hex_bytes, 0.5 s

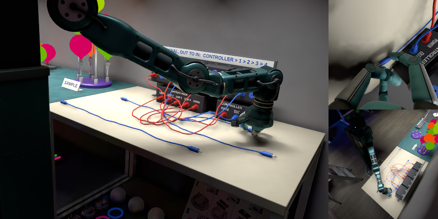R 351 356 967, 12 73 67, 13 -68 72, 39, tips 0 30 107, 23 13 153, -24 14 152. Base. Camera 367, 2 29 96, 100 -8 0

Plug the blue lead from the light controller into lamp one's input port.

8047F580C800800800D6F8008008007727B18018917AA7F6800800800
